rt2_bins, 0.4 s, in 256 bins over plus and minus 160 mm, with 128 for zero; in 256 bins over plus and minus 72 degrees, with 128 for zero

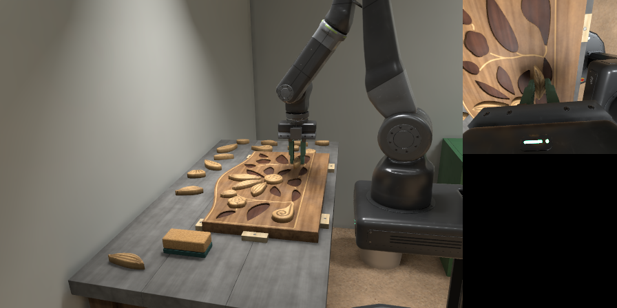R 340 -122 868, 1 1 -100, -100 -1 -1, 20. Base. Camera 213 954 1259, 29 -90 -32, -96 -28 -7

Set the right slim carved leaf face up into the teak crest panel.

0 115 125 122 128 128 120 229 128 128 128
